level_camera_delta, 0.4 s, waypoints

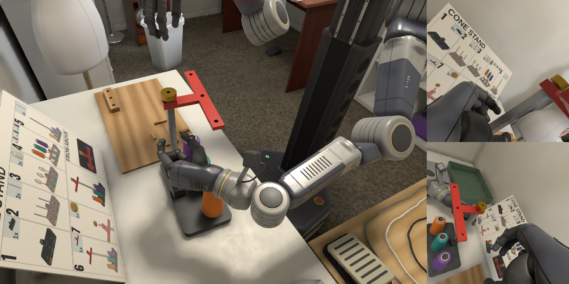R -87 266 591, 0 100 0, -39 0 -92, 44, tips 15 17 124, 24 76 126, 6 77 125, -10 40 66, -21 39 60. L -70 434 418, -39 0 92, 92 -1 39, 19, tips 15 -23 125, 15 -71 126, 7 -43 72, -10 -41 64, -22 -40 57. Base. Camera 663, 2 72 69, 100 -3 0

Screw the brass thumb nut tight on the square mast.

R500500500t499500500i500501499r500500500l500500500 L526499464500500500499t500500500i500499500m499500502r500500502l501500501 B500500500
